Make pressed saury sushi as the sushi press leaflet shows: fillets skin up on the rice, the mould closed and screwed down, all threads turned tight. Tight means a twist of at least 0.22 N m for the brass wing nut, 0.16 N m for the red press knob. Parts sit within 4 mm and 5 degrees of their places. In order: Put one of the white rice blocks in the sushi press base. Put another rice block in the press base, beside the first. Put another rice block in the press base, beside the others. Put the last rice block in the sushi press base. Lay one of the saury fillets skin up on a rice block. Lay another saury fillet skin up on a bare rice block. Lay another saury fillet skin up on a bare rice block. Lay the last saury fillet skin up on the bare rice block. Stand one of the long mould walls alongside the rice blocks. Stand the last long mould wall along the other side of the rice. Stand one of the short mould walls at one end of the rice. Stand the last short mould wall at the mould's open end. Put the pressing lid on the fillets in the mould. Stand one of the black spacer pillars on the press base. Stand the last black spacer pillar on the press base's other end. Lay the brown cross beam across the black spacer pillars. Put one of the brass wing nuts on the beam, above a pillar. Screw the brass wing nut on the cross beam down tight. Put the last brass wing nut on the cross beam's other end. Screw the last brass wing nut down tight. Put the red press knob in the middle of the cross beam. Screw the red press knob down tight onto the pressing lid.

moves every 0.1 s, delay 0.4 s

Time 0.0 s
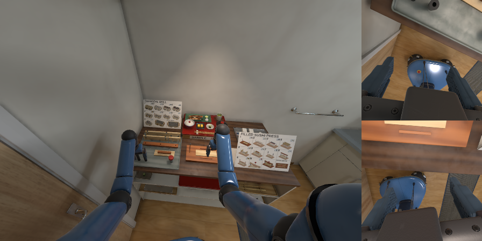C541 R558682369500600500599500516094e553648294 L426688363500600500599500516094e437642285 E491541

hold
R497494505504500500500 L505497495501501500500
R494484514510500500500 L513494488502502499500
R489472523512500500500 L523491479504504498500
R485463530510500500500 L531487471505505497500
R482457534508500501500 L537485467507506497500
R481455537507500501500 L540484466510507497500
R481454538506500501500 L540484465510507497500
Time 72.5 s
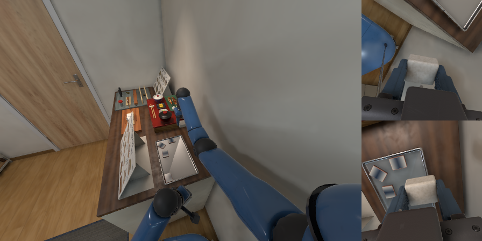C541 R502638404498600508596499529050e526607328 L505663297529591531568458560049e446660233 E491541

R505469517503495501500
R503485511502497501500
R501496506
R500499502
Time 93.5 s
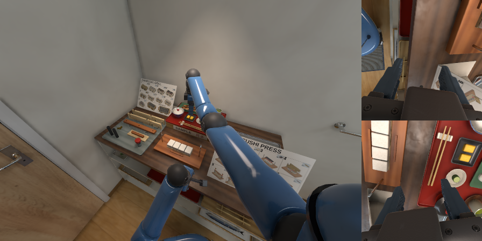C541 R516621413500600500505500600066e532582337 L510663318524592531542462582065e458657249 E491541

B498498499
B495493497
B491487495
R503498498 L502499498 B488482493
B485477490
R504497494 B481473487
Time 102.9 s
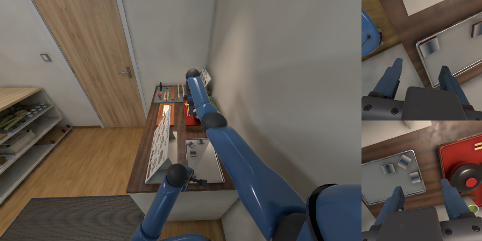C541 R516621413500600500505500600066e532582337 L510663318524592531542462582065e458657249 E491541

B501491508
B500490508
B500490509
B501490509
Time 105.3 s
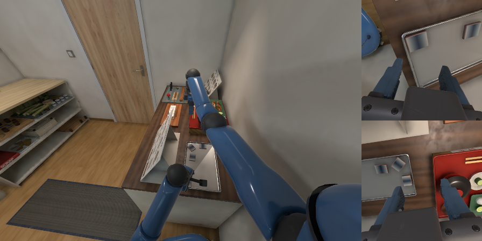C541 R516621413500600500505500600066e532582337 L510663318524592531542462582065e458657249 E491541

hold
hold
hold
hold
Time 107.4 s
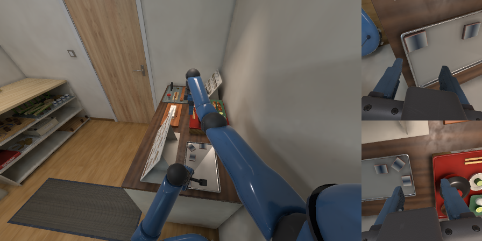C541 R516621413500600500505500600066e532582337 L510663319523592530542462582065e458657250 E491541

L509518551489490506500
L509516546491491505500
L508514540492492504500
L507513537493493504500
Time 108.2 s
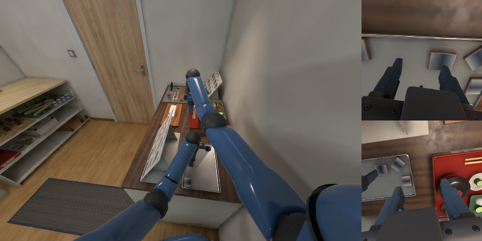C541 R516621413500600500505500600066e532582337 L518678357503600505523494597065e475637284 E491541

L500500500501500500500
hold
L500501499
L500506499
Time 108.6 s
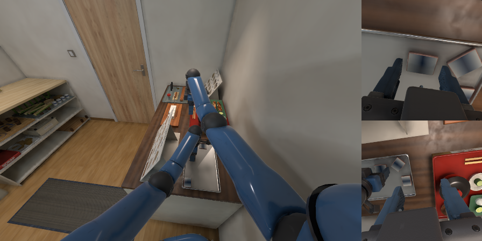C541 R516621413500600500505500600066e532582337 L519681365500600499518501598065e480623296 E491541

L500511500
L500512500
L500509499
L500505499
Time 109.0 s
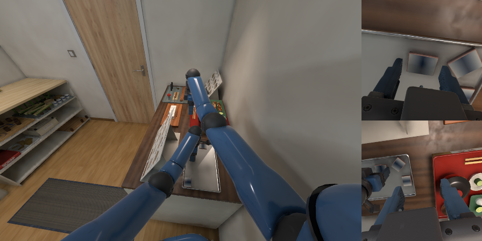C541 R516621413500600500505500600066e532582337 L519682365500600500518500598065e480623296 E491541

hold
hold
L500499500500500500487
hold
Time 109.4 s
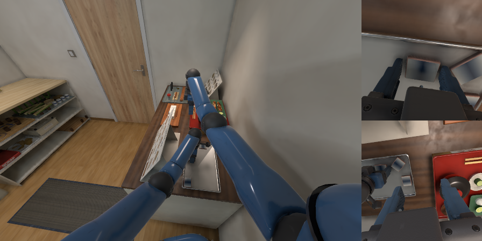C541 R516621413500600500505500600066e532582337 L519686365500600500518500598065e480623296 E491541

hold
hold
hold
hold
hold
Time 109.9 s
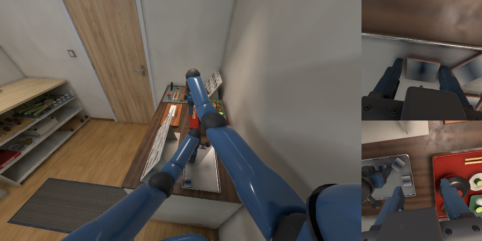C541 R516621413500600500505500600066e532582337 L519687365500600500518500598058e480623296 E491541

hold
L500487499501500500500
L499476496501501500500
L495475487502502499500
L492479477504504498500
L490481470505505497500
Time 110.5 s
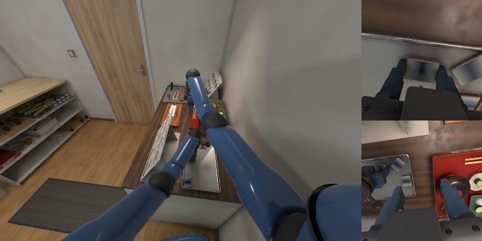C541 R516621413500600500505500600066e532582337 L519686365500600500518500598053e480623296 E491541

L487484464506506497500
L486488460507507497500
L485489455509507496500
L483487452512508494500
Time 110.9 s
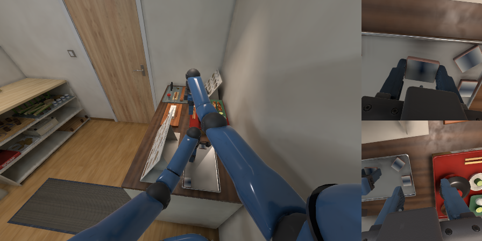C541 R516621413500600500505500600066e532582337 L517675358503600505522494597053e477632289 E491541

R500504499504498501500 L485487456511507494500
R500510497509496501500 L488490464508506496500
R501515496511495502500 L490492471506505497500
R502518494511494502500 L490493472506505497500
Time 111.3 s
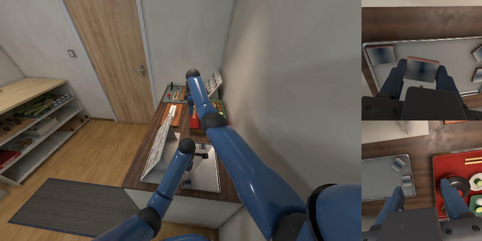C541 R516621413500600500505500600066e532582337 L511669340510598518531480593053e469647272 E491541

R503531487507489500500 L488491464506506498500
R504545478502484498500 L487489459506506498500
R505552473499482497500 L488496466503505499500
R505555472497481496500 L492505478500504500500
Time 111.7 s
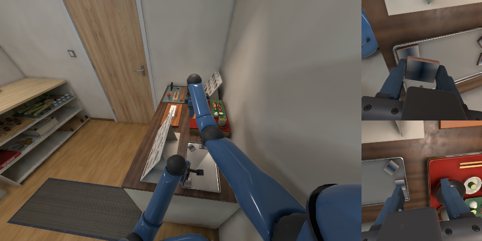C541 R516626411497599513499487599066e533597333 L505664325519594530537465586053e460656255 E491541

R506556472494480496500 L497506491
R506556472492480496500
R506554474491482497500
R505550476492484498500
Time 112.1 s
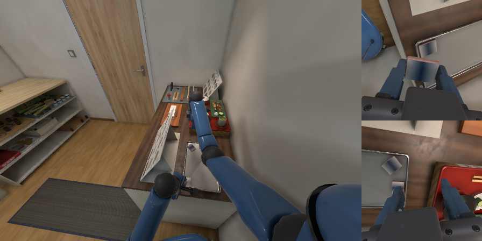C541 R518646402497599515475484596066e535619324 L500662310524591534543459580053e451659241 E491541

R503540484495490499500 L500500499
R501529493498496499500
R500515498500499500500
hold
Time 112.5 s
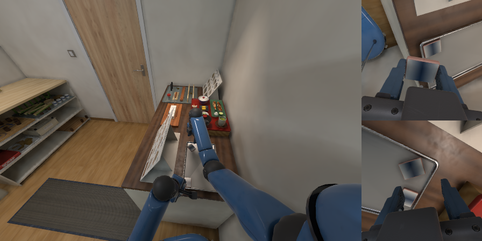C541 R520670389499600503448497585066e537632313 L500663308524591533544459580053e449660238 E491541

hold
R500499500
hold
hold
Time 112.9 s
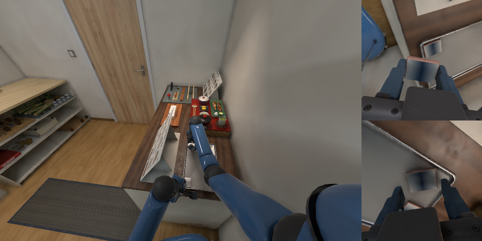C541 R521681387500600500442500582066e538636310 L500663308524591533544459580053e449660238 E491541

R500506500
R500512500
R500513500
R500510500
R500505500
hold
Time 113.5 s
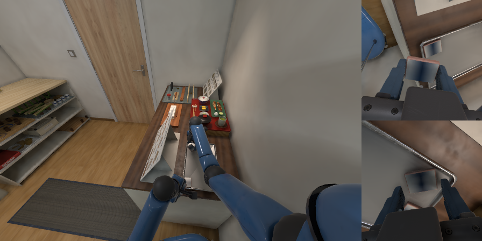C541 R521683387500600500442500582066e538636309 L500663308524591533544459580053e449660238 E491541

hold
R500499499500500499487
hold
R500500500
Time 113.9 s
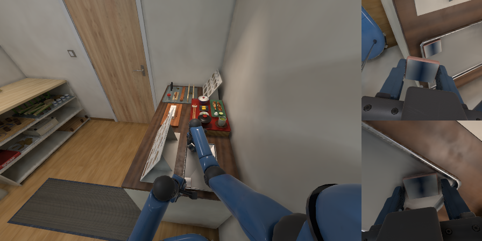C541 R521687387500600500442500582066e538636309 L500663308524591533544459580053e449660238 E491541

hold
hold
hold
hold
hold
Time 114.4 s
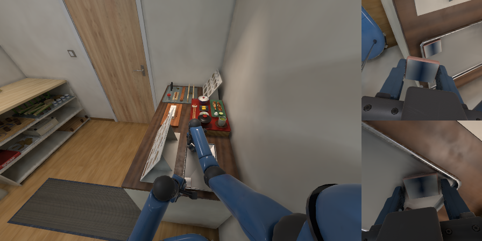C541 R521687387501600500442500582059e538636309 L500663308524591533544459580053e449660238 E491541

R500489500
R502477502500502500500
R507467509500509500500
R514462517500517500500
R518458522500522500500
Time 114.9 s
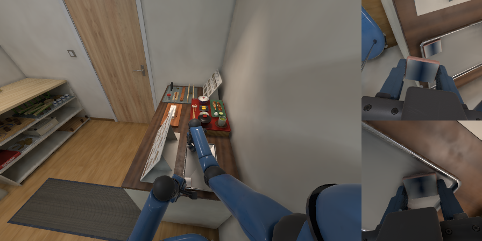C541 R521686387501600500442500582053e538636309 L500663308524591533544459580053e449660238 E491541

R520456524500525500500
R520456525501525501500
R520456524502525501500
R519458523502524500500
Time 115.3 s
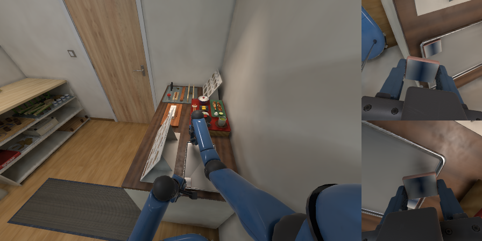C541 R525671392501600500458500591053e539631314 L500663308524591533544459580053e449660238 E491541

R516463521502521500500
R512478515500515500500
R508492508497510500500
R504499504
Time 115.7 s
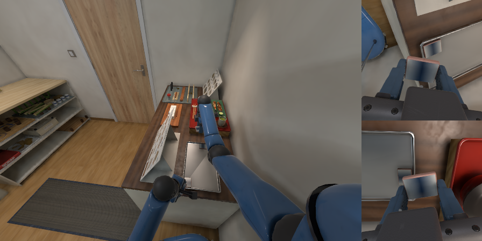C541 R534652403500600502496498600053e542618325 L500663308524591533544459580053e449660238 E491541

hold
R500500500500500500500
R500499499
hold
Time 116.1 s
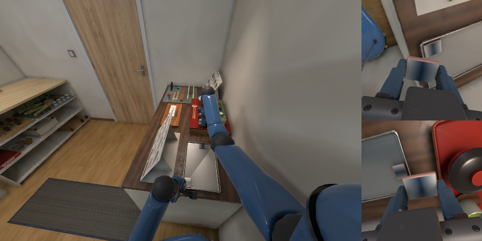C541 R539643409500600500517500599053e544607331 L500663308524591533544459580053e449660238 E491541

B500502498
R500500500 B500506495
B499510492
B499514489
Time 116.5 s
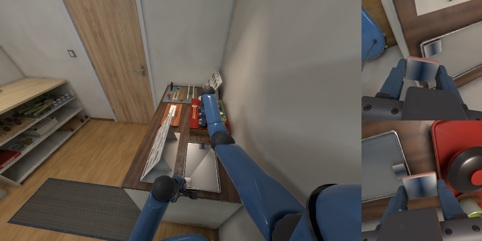C541 R539644409500600500517500599053e545605332 L500663308524591533544459580053e449660238 E491541

B499518485
B499522481
B498525478
B498528476
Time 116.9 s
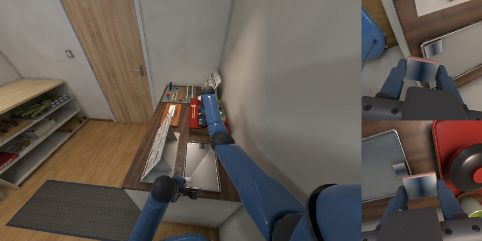C541 R539644409500600500517500599053e544606332 L499663308524591533544459580053e449660238 E491541

B498532473
B498536469
B498539466
B498543464
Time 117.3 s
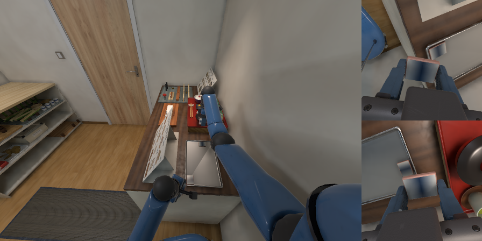C541 R539644409500600500517500599053e545606333 L500663308524591533544459580053e450660238 E491541

B498546461
B499548459
B499551457
B498553454
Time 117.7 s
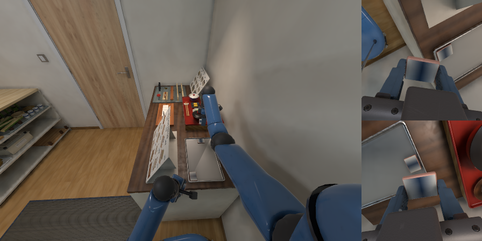C541 R539644409500600500517500599053e545606333 L500663308524591533544459580053e451660238 E491541

B498556452
B498558450
B498560449
B498561448
